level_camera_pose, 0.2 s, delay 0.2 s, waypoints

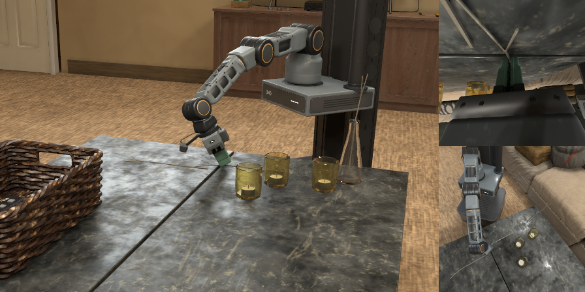R 28 611 1814, 47 88 0, -1 1 100, 3. Camera 1097, 1 30 95, 100 -2 0
R507653703547588500499501600003

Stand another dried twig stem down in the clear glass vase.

R515640699535593510484495599000
